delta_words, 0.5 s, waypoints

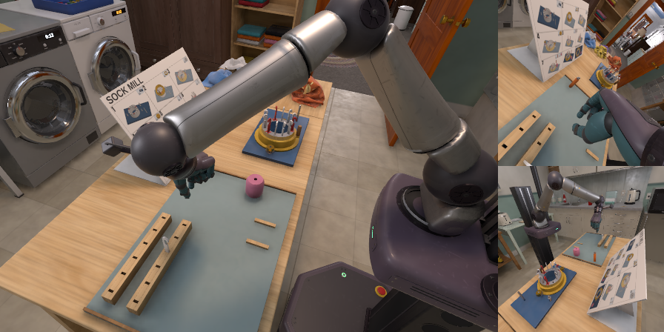R -103 456 414, 0 100 0, 18 0 98, 4, tips 15 33 124, 15 61 126, 6 43 75, -10 40 66, -21 39 60. Base. Camera 624, 5 67 74, 100 -7 0

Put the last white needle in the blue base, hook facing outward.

R left 47 down 56 near 84 cw 8 close 1t500499500i500500500m500500500r500500500l500500500 B500500500
